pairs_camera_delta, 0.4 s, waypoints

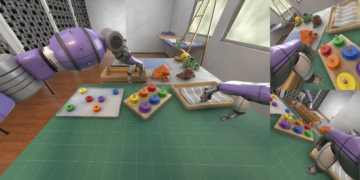R 275 62 315, -7 68 73, -36 -69 62, 60, tips 15 9 125, 21 84 125, 4 84 125, -13 85 122. L 4 -59 486, 0 80 60, -73 41 -55, 60, tips 15 -9 124, 24 -84 125, 7 -85 126, -10 -40 66. Base. Head 0 37. Camera 362, 0 -80 -60

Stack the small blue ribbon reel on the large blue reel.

R: position x=+0 y=+0 z=+0 thumb thumb_x=+0 thumb_y=+0 thumb_z=+0 index index_x=+0 index_y=+0 index_z=+0 middle middle_x=+0 middle_y=+0 middle_z=+0 ring ring_x=+0 ring_y=+0 ring_z=+0 | L: position x=-103 y=+14 z=+31 rotation rx=-0.1 ry=-0.1 rz=+0.1 grip=+1 thumb thumb_x=-1 thumb_y=-1 thumb_z=+0 index index_x=+0 index_y=+0 index_z=+0 middle middle_x=+0 middle_y=-1 middle_z=+0 ring ring_x=+0 ring_y=-1 ring_z=-1 | base forward=+0 left=+0 turn_left=+0.0 | head pan=+0.1 tilt=+0.0
